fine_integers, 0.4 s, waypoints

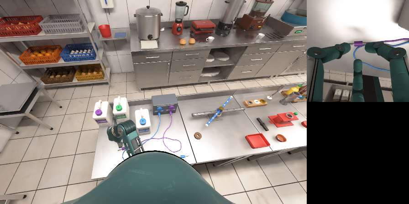R 353 210 122, 6 7 -100, -22 -97 -8, 32, tips 0 -24 152, 21 12 152, -21 12 152. Base. Camera 104 2 829, 61 1 -79, 2 -100 0
35289,21035,12196,-30433,3405,-861,3191,0,-2439,15224,2071,1196,15218,-2118,1223,15236,0,0,0

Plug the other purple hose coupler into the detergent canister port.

32757,23890,5909,-31346,2371,59,3198,0,-2447,15223,2087,1189,15214,-2158,1173,15231,11,0,3
